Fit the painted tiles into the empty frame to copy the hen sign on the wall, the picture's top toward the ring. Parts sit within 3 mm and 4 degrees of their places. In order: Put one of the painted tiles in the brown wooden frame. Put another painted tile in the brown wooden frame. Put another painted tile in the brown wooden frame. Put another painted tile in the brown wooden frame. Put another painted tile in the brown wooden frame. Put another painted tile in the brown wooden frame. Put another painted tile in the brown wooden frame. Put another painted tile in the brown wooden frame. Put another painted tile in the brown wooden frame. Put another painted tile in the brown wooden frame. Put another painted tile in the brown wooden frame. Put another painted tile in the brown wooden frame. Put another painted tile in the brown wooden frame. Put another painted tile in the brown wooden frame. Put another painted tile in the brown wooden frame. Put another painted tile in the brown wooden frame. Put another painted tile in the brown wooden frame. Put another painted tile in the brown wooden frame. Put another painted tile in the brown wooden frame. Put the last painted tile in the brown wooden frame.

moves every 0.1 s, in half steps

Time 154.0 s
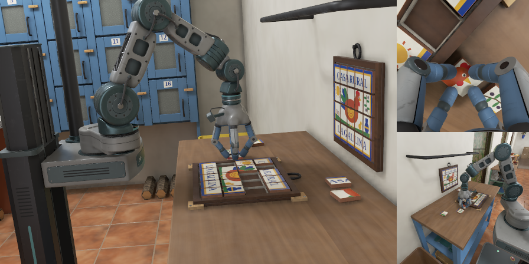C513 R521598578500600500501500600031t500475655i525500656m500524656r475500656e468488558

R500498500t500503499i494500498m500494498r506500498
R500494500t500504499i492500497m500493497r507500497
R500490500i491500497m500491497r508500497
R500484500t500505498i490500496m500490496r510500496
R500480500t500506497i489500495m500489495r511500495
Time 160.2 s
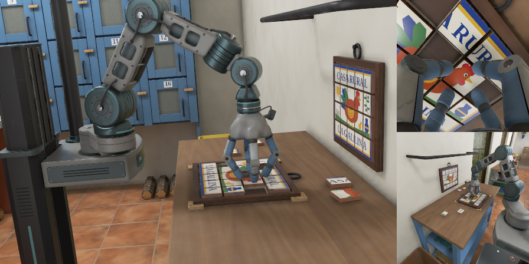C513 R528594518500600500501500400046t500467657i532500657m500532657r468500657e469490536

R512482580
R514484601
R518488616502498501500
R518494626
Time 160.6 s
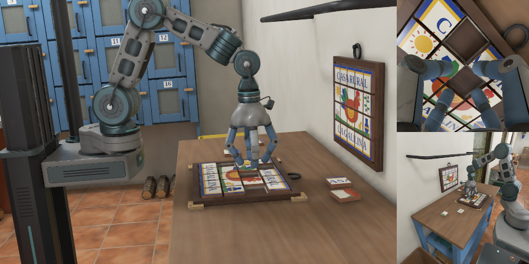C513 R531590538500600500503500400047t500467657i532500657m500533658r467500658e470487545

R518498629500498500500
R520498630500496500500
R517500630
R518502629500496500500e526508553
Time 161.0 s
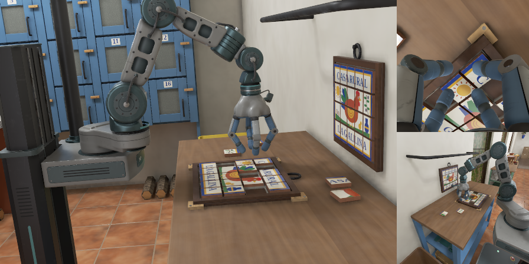C513 R535590566500600500505500400047t500467657i532500657m500533658r467500658e475487557

R518500629500496500500
R518500629503496500500
R519502632503496500500
R518504629
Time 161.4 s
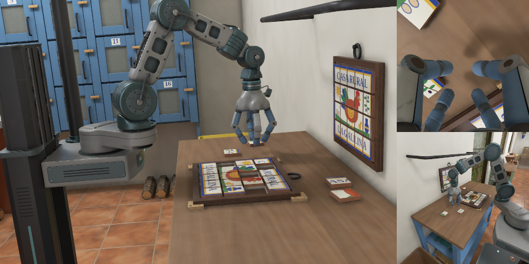C513 R539590594500600500508500400047t500467657i532500657m500533658r467500658e481489570

R517512620500498500500
R515522609
R514528587
R509528563501498498500
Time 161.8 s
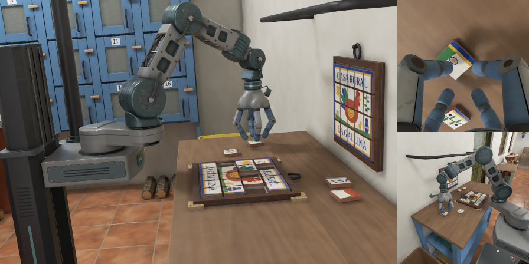C513 R543594617499600500508500400047t500467657i532500657m500533658r467500658e489493585

R504522535
R502516514
R502508504
hold
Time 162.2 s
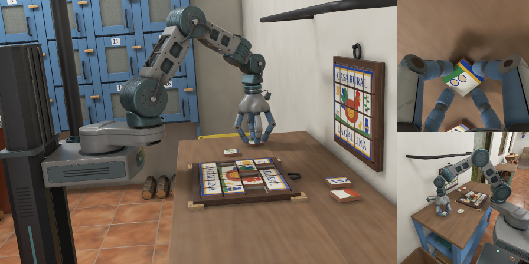C513 R543598622500600500509500400047t500467657i532500657m500533658r467500658e491496589

hold
hold
Rt500506500i495500500m500493500r506500500
Rt500505500i496500500m500496500r504500500
Rt500504498i493500498m500492497r507500497
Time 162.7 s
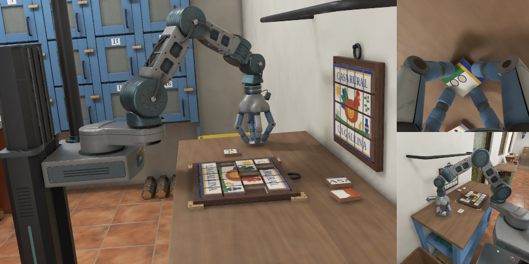C513 R543598622500600500509500400041t500470658i530500657m500530658r470500658e491495589

Rt500505498i491500497m500490496r510500497
Rt500506498i491500497m500490496r510500497
R500498500t500505499i493500498m500492498r508500498
Rt500505498i492500497m500492497r508500496
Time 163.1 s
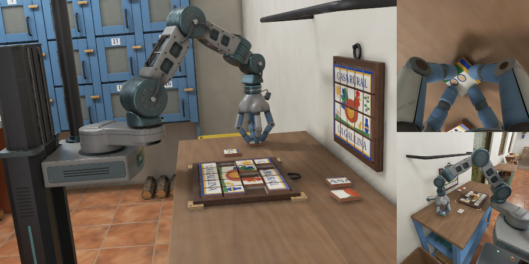C513 R543598622500600500509500400030t500474656i525500656m500524656r476500656e491495589

R500494500i491500496m500491496r510500496
R500488497t500506497i490500495m500489495r511500495
R495482489500494500500t500507497i488500495m500488495r512500495
R489476475500484500500t500508497i487500494m500487494r513500494
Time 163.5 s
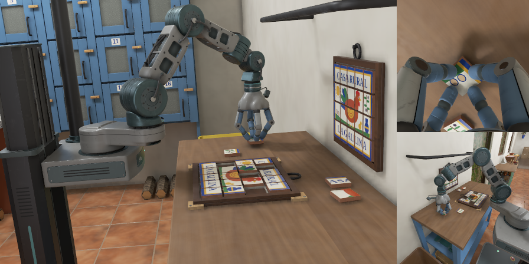C513 R543596621500600500511500401030t500474656i525500656m500524656r476500656e490494588

R477474449500470500500t500509497i486500494m500486494r514500494
R465476426500454500500t500509496i485500493m500485493r515500493
R457480403500438500500
R450486388500426500500e442478416
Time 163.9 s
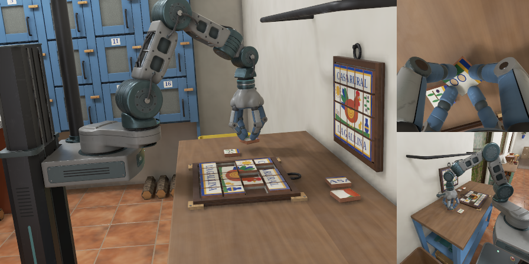C513 R535590604501600500549500413030t500475656i525500656m500524656r476500656e481489576

R444494379499418502500
R442498375499416502500
R444500379499416502500
R446500380499418502500
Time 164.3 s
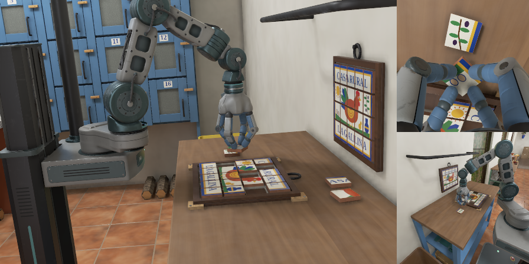C513 R523590577501600500590499457030t500474656i525500656m500524656r476500656e467485560

R449502390499426502500
R455504404499436502500
R468504428499454502500
R479504450499470502500
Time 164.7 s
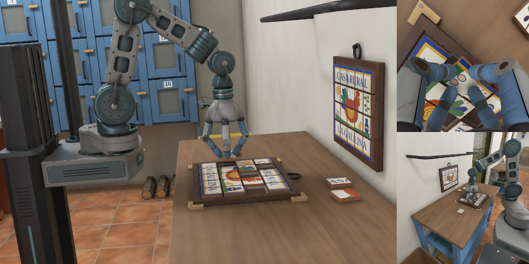C513 R514591559500600500600500497030t500474656i525500656m500524656r476500656e457483550

R489504475499484502500
R496504492
hold
hold
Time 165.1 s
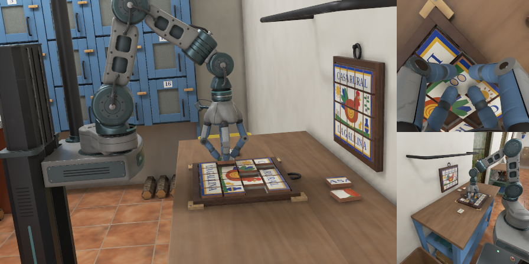C513 R513591557500600500600500502030t500474656i525500656m500524656r476500656e456483549

hold
R500502500
R502506501
R502510501
R502510501500498500500
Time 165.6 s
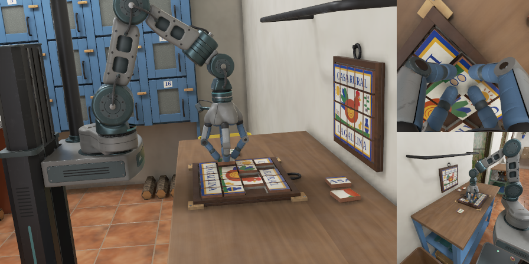C513 R513593557500600500600500502030t500474656i525500656m500524656r476500656e457483549

R500510500
R498512499
R500512500
R500510500
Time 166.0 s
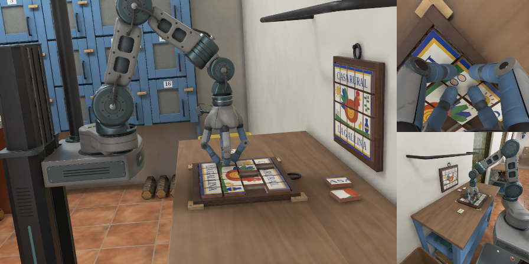C513 R513595557500600500600500503030t500474656i525500656m500524656r476500656e459484549

R500508500
hold
R500500500
hold
hold
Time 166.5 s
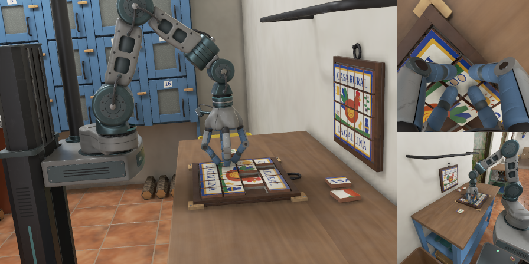C513 R513596557500600500600500502030t500474656i525500656m500524656r476500656e459484549

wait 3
Rt500508497i486500494m500486494r514500494
R500498500t500503499i493500497m500494497r507500497
R500496500t500496501i503500500m500504500r497500500
R500496500t500493501i508500501m500509501r492500501
R500494503i509500502m500510502r491500502
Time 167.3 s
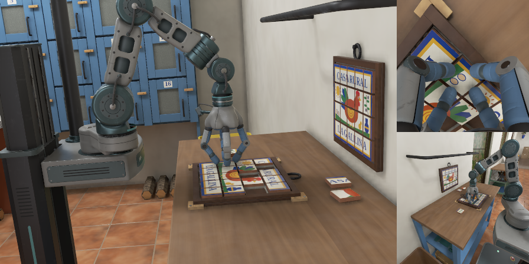C513 R513595557500600500600500502040t500470657i529500656m500529656r471500657e459484549

R500490510t500496501i506500501m500506501r494500501
R503486530
R509482553500502500500
R515484582
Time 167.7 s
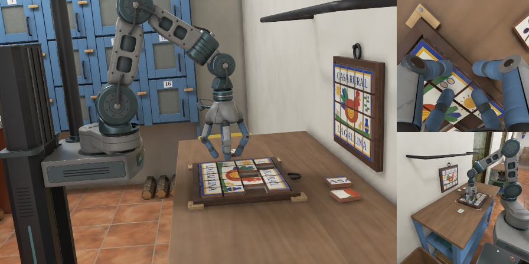C513 R515592565500600500600500501046t500467658i533500657m500532657r467500657e459483551

R519488604500502500500
R519502617500502500500
R519516614500502500500
R517526593500502500500
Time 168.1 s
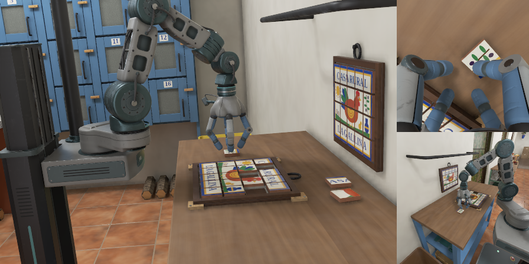C513 R519593589500600499600500500046t500467658i533500657m500532657r467500657e466484562

R511528567
R506524539
R503516517
R502508504
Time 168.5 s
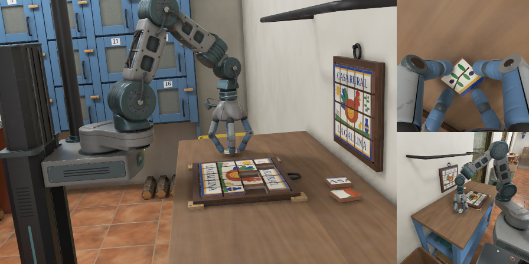C513 R520598596500600499600500500046t500467658i533500657m500532657r467500657e472486569

hold
R498500499
hold
hold
hold
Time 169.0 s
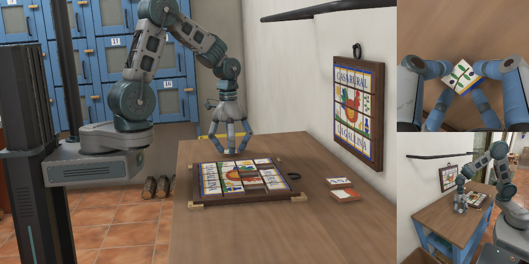C513 R520598596500600500600500500046t500467658i533500657m500532657r467500657e472486569

Rt500512500i489500500m500489500r512500500
hold
Rt500502499i495500500m500495500r505500500
Rt500506497i492500497m500492497r509500496
Rt500508496i490500495m500489495r511500495
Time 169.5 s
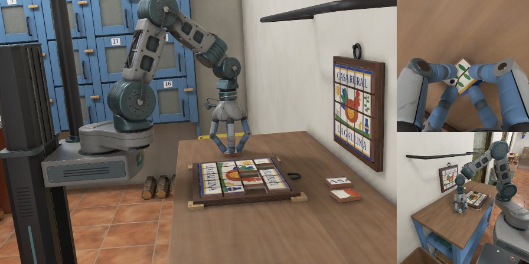C513 R520598596500600500600500500030t500476657i525500657m500525657r476500657e472486569

Rt500509497i489500495m500488495r512500495
Rt500510497i487500495m500487495r513500495
Rt500511496i486500494m500486494r515500494
Ri485500493m500484493r516500493
R500500500t500512495i484500493m500483493r517500492
R500498500t500513495i482500492m500482492r518500492
R500492500t500514494i481500491m500481491r519500491
R502486494501504498500
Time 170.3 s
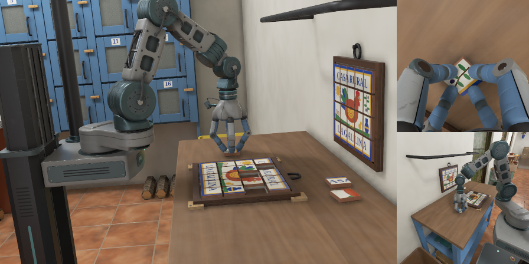C513 R520597596500600500600500499029t500476658i524500657m500525657r476500658e472486568

R503478482501508498500
R504476461500516500500
R504476436500526500500
R508478410500536500500
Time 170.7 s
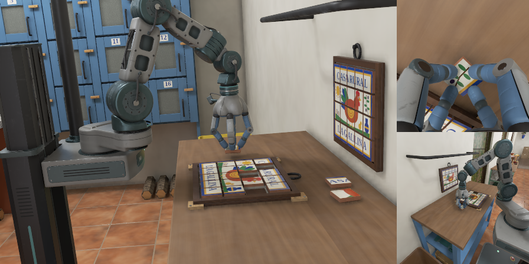C513 R521592586501600500599500484029t500476658i524500657m500524657r476500658e468484563

R510484387500548500500
R511492375499558502500
R512496371500564500500e490506449
R513498369500568500500
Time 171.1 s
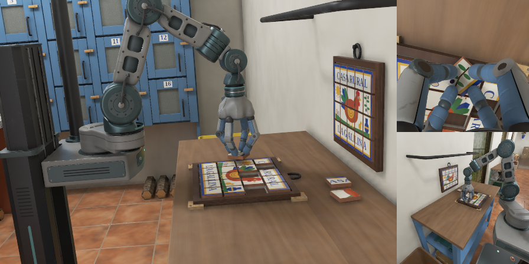C513 R523590559500600500583500444029t500476658i524500657m500524657r476500658e464484553

R509500367500570500500
R512500371500570500500
R512500371498570499500
R513502369498566499500
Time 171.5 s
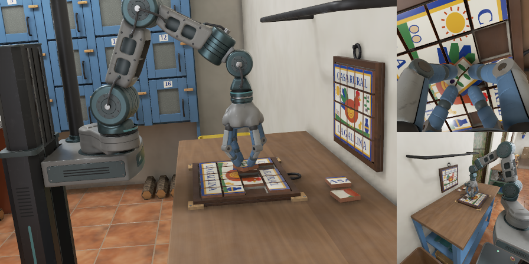C513 R526590531500600501544500410029t500476658i524500657m500524657r476500658e465486543

R512504371499560502500
R511504382499552502500
R508504400498542499500
R506504426497530498500e508520464
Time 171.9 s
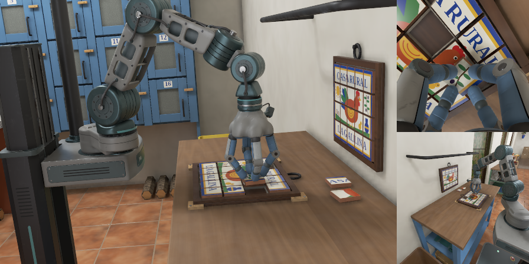C513 R528591507500600501509501400029t500476658i524500657m500524657r476500658e470490533

R505504452498520499500e503514475
R501502474498510499500
R501500491498504499500
hold
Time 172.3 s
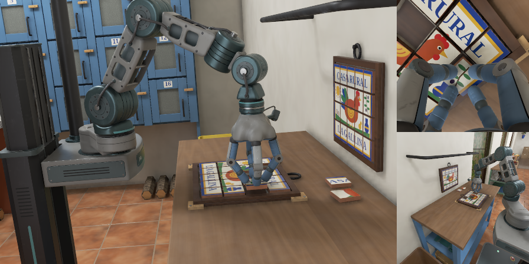C513 R528592502500600500502500400029t500476658i524500657m500524657r476500658e471492529

hold
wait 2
R500500500
R500504500
R502508501
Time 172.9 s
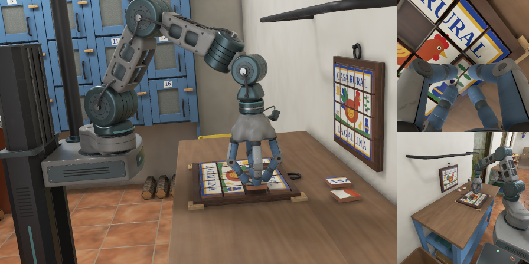C513 R528592502500600500502500400029t500476658i524500657m500524657r476500658e471492529

R500510500
R500510500
R500510500
R500510500
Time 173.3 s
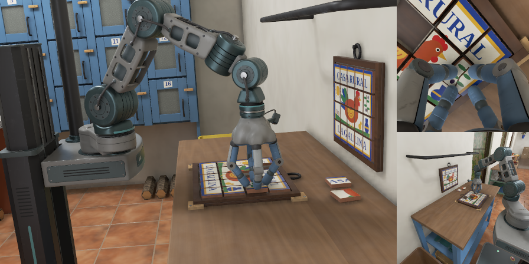C513 R528594502500600500502500400029t500476658i524500657m500524657r476500658e472493529

R500510500
R500510500
R500500500
hold
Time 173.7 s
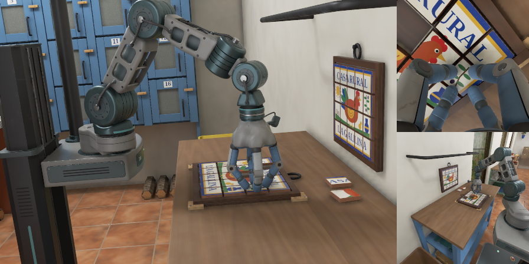C513 R528595502500600500502500400029t500476658i524500657m500524657r476500658e472493529

hold
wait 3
R500498500
R500496500t500511495i485500493m500485493r516500493
Rt500502498i496500497m500495497r505500497
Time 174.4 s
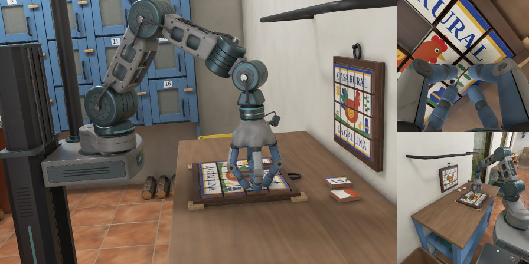C513 R528595502500600500502500400029t500476658i524500657m500525657r476500658e472493529

R500494500t500494499i506500499m500505499r494500499
R500488500t500491500i508500500m500508500r491500500
R499478502t500491501i509500501m500509501r490500501
R496468512t500496501i505500501m500505501r495500501
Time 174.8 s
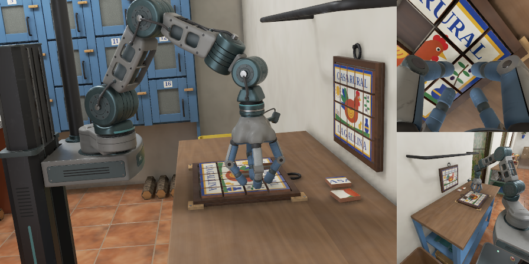C513 R528592502500600500502500400044t500468657i531500657m500531657r469500657e471492529

R490458527
R482456549
R476460564
R477474560
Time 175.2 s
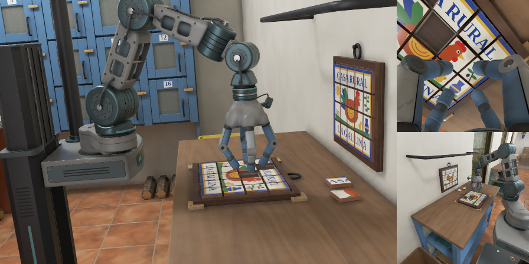C513 R525584511500600500502500400046t500467658i533500657m500532658r467500658e464487535

R482488546
R490496525
R497498510
R499500502
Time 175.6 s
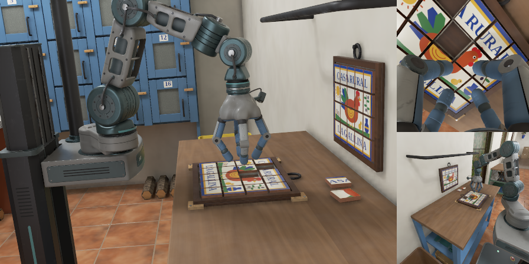C513 R522582518500600500502500400046t500467658i533500657m500532658r467500658e461485539

hold
hold
R500500500
hold
hold
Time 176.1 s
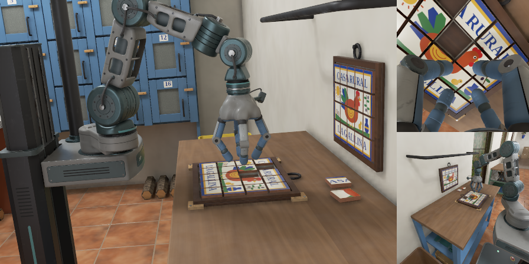C513 R522582518500600500502500400046t500467658i533500657m500532658r467500658e461485539

B496500504
B486500516
B472499533
R498498503 B459498549
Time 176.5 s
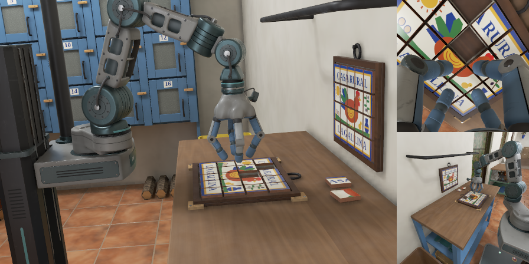C513 R518582526500600500509500400046t500467658i533500657m500532658r467500658e456485541

B450497558
B445497563
B445497563
B449497558
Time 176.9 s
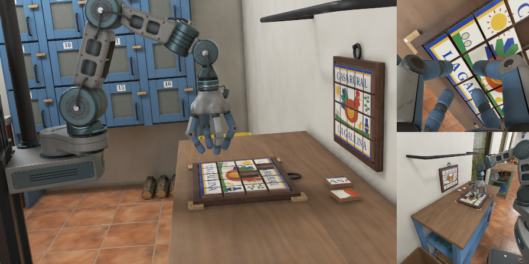C513 R502582547500600500528500404046t500467658i533500657m500532658r467500658e440485550

B457498549
B469499534
B483499518
R503502500 B495500503
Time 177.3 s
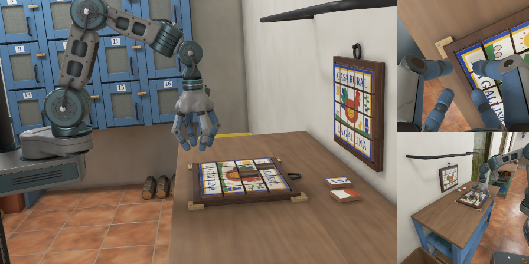C513 R493582555500600500537500407046t500467658i533500657m500532658r467500658e429485553

R502502497 B500500492
B501500484
R498498499 B500500477
R500498500 B500500469
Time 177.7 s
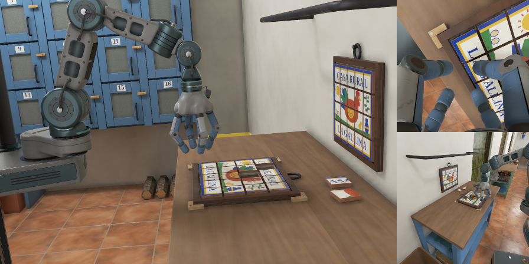C513 R492582547500600500532500405046t500467658i533500657m500532658r467500658e428485550

B500500461
R500500497 B500500454
B500500448
B501500443
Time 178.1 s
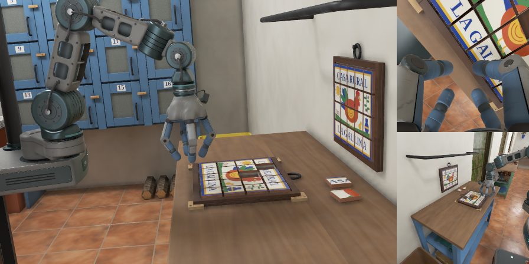C513 R487582527500600500517500401046t500467658i533500657m500532658r467500658e424485540

B500500437
B500500432
R498500499 B500500428
B500500425
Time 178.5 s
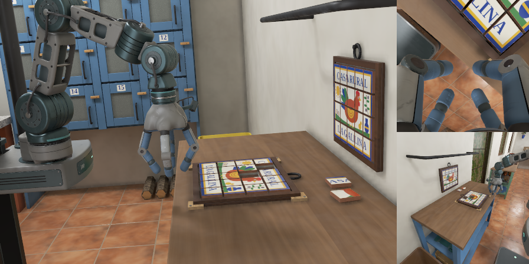C513 R474582501500600500496500400046t500467658i533500657m500532658r467500658e416485528

B500500422
B500500420
B500500419
B500500419
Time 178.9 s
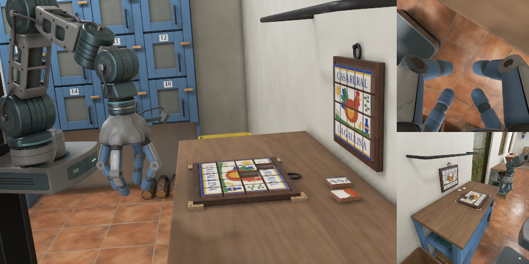C513 R453582475500600500471500404046t500467658i533500657m500532658r467500658e403485515

B500500420
B500500422
B500500424
B500500427
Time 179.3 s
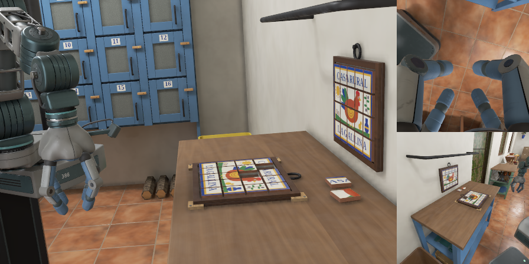C513 R427582455500600500449500414046t500467658i533500657m500532658r467500658e388485506

B500500431
B500500436
B500500442
B500500448
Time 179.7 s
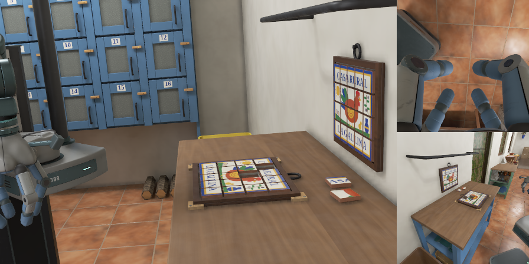C513 R403582445500600500433500425046t500467658i533500657m500532658r467500658e374485502

B500500454
B500500460
R502500501 B500500468
B500499476
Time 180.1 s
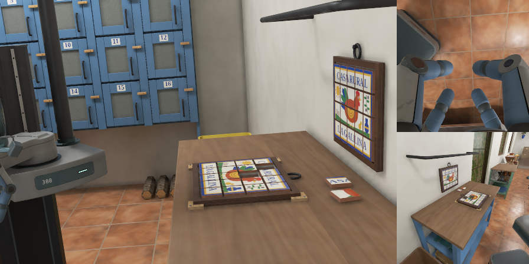C513 R388582440500600500425500434046t500467658i533500657m500532658r467500658e365485501

B499499484
R503500500 B499499491
B501499500
B504500510
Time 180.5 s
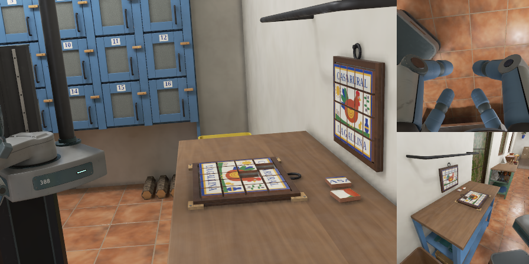C513 R386582440500600500424500435046t500467658i533500657m500532658r467500658e363485500

B508500522
R502500501 B512500532
B516500542
R503500500 B519500551
